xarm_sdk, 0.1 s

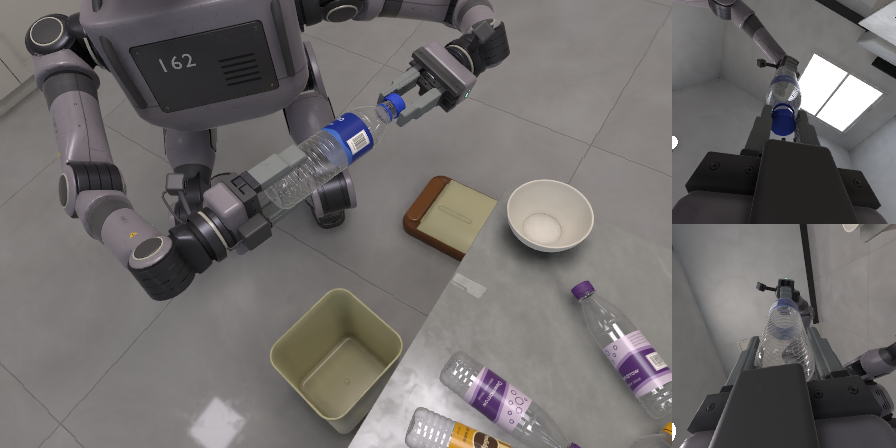R 459 122 819, -51 86 -7, 3 -6 -100, 61. L 359 283 801, 51 -86 8, 84 48 -25, 32. Camera 883 156 1346, -54 0 -84, 18 98 -11
right.set_servo_cartesian([458.5, 122.4, 818.8, -94.0, 0.4, 30.9])
right.set_gripper_position(554)
left.set_servo_cartesian([358.7, 282.6, 801.0, -72.7, 74.6, -132.5])
left.set_gripper_position(289)

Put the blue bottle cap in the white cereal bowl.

right.set_servo_cartesian([458.6, 122.6, 818.6, -94.2, -2.8, 31.3])
right.set_gripper_position(513)
left.set_servo_cartesian([359.0, 282.6, 801.4, -75.1, 71.6, -135.0])
left.set_gripper_position(1)
